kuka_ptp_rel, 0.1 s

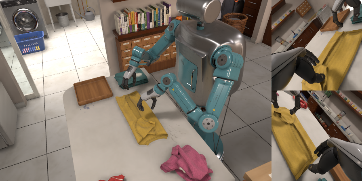R joints 30 31 -27 129 30 -92 23, 452 -160 86, 0 0 -100, 92 39 0, 39, tips 15 20 124, 21 74 125, 4 74 125. L joints 36 22 -42 131 16 -99 36, 437 86 92, 4 -1 -100, -95 31 -4, 40, tips 15 -20 124, 21 -74 126, 4 -74 125. Torso joints 273. Base. Camera 758 908 899, -24 -76 -61, -93 35 -7

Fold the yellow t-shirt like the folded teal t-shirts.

R: PTP_REL {A1 -0.19, A2 1.46, A3 0.57, A4 -0.43, A5 3.46, A6 1.85, A7 -3.78}
R: GRIP(39.5)
L: PTP_REL {A1 1.61, A2 -1.02, A3 -0.37, A4 -2.46, A5 2.24, A6 1.35, A7 -2.44}
L: GRIP(39.4)
